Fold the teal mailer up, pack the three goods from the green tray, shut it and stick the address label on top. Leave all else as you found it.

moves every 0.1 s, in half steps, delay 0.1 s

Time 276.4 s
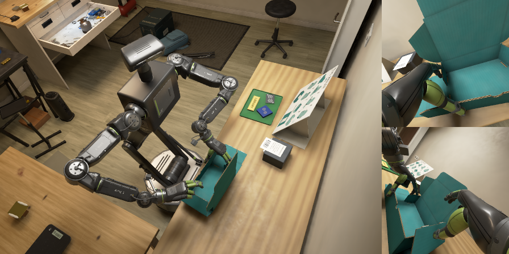C553 R467778367563576514571435527089t515495624i524599626m506599625r490540566l479539559e358724371 L499805419498594467410512541096t531517621i519379617m504406625r490462558l479462554e521755509

R488502468480482478500
R488504468480482476500
R492508474482482478500
R500520486484484480500
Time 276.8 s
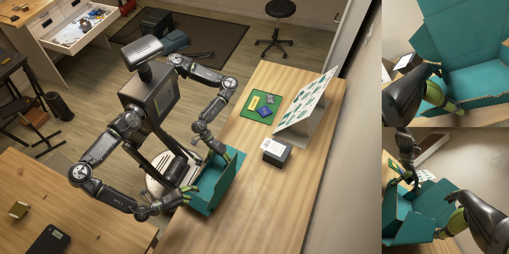C553 R465778360574566513554430546089t515495624i524599626m506599625r490540566l479539559e361729369 L499805419498594467410512541096t531517621i519379617m504406625r490462558l479462554e521755509

R506526498486486484500
R504516502
hold
R500498504500500500500
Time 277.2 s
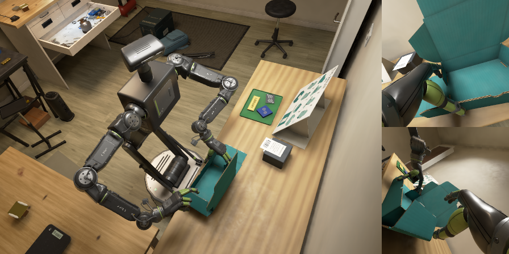C553 R466782359578561514546429554089t515495624i524599626m506599625r490540566l479539559e363733368 L500805419498594467410512541096t531517620i519379617m504406625r490462558l479462554e521755509

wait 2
Lt507504497i500499500
Lt511506496m501501500
Lt513507494m501502500
Lt508505496i499501501
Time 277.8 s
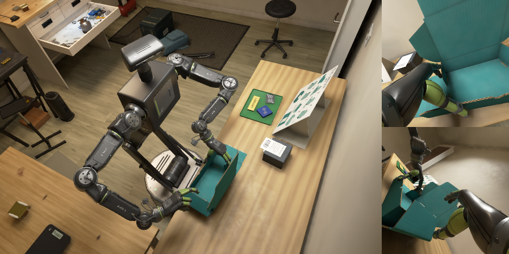C553 R466782359578561514546429554089t515495624i524599626m506599625r490540566l479539559e363733368 L500805419498594467410512541096t542523617i521378616m504407625r490462558l479462554e521755509

Lt499500500m500502500
L500504502502500502500t493496503
Lt489493505m499501500
Lt485489507m499500500
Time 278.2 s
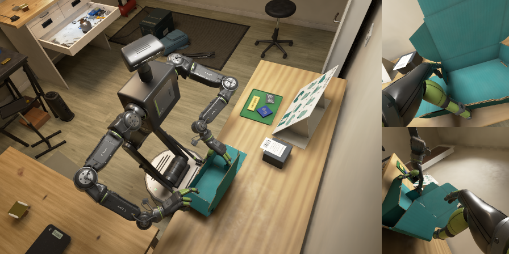C553 R466782359578561514546429554089t515495624i524599626m506599625r490540566l479539559e363733368 L500805419498594467410512541096t539523617i521376615m504408625r490462558l479462554e521755508

Lt484486507m499499500
Lt489490505m500499500
Lt502496501i498504502
Lt518501497i497503502
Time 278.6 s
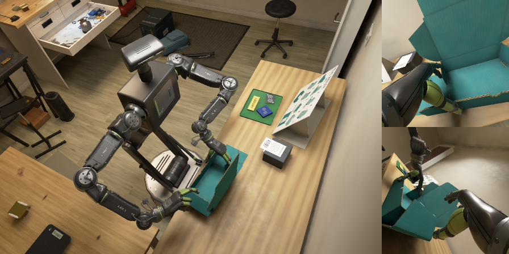C553 R466782359578561514546429554089t515495624i524599626m506599625r490540566l479539559e363733368 L500806419497594467410512541096t526513622i521376615m503407625r490462558l479462554e521755508

R498500502
R498522500502500498500 Lt508500499
R498546500504500496500 Lt503500499m501499500
R502558500504502496500 Lt499500500m502499500
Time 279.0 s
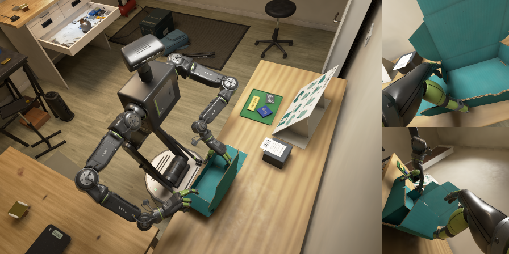C553 R466786359578560515545428553089t515495624i524599626m506599625r490540566l479539559e364734368 L500806419497594467410512541096t541515620i520376615m503407625r490462558l479462554e521755508

R504556504502502496500 Lt497499501
R512548520502500498500 Lt496499501m502499500
R518536532 Lm501499500
R520510534 Lt500499500m500499500
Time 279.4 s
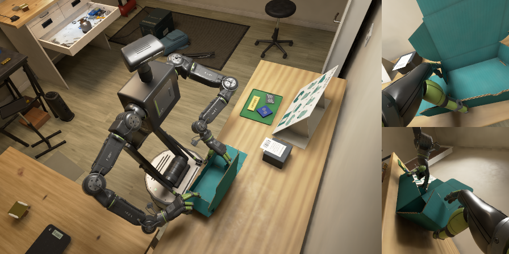C553 R468798361580558516544426551089t515495624i524599626m506599625r490540566l479539559e368742366 L500806418497594467410512541096t539515620i520376615m505406625r490462558l479462554e521755508

R520486532
R520476532
R520478532
R520482534
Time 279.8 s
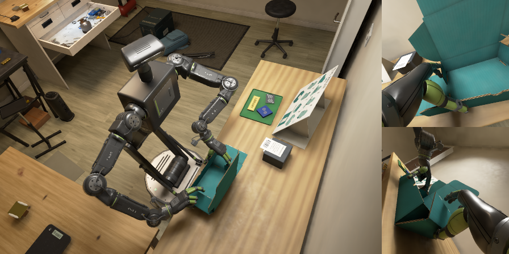C553 R473796369580558516544426551089t515494624i524599626m506599625r490540566l479539559e369743366 L500806419497594467410512541096t540515620i520376615m505406625r490462558l479462554e521755508

R520486532
R512492522t500501501
hold
hold
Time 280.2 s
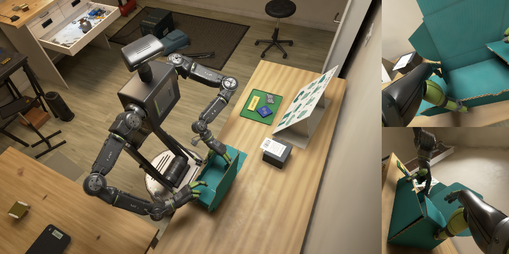C553 R476794373580558516544426551091t514493624i524599626m506599625r490540566l479539559e369743366 L500806419497594467410512541096t540515620i520376615m505406625r490462558l479462554e521755508

Rt501503501
Rt501500500i500495500m500494500
R502500500502500498500i500489500m500488500
R502502500i500489500m500488500 L502504504
R502504500502500498500i500490500m500488500
